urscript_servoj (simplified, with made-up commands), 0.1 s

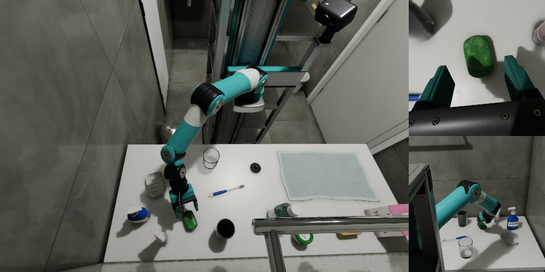R joints 46 64 76 -37 15 -46, 761 -425 87, 63 20 -76, 30 -95 0, 71. Torso joints 914. Camera 890 -394 915, -51 7 -86, 6 100 4
servoj([0.8028, 1.1210, 1.3255, -0.6515, 0.2615, -0.7958])
rq_move(62)
set_torso([0.914])

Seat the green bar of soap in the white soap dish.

servoj([0.7858, 1.1864, 1.2412, -0.6623, 0.2836, -0.7929])
rq_move(67)
